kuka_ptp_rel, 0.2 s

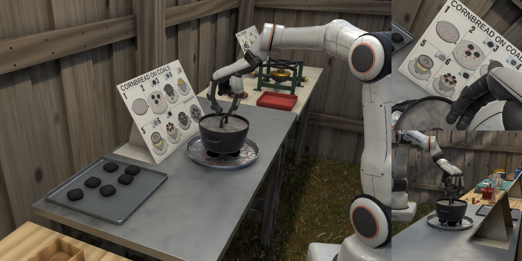R joints 62 12 89 13 63 -71, 438 -487 173, 1 0 -100, 94 -35 1, 24, tips 21 43 176, 33 89 178, 9 89 178, -14 56 91, -31 56 83. Torso joints 339. Base. Camera 428 708 638, 8 -90 -42, -99 -10 2

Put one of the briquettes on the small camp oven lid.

PTP_REL {A1 -0.45, A2 -0.47, A3 -2.40, A4 -2.04, A5 2.78, A6 1.27}
GRIP(24.7)
SET_ring({ring_x -0.1, ring_y 0.9, ring_z 1.5})
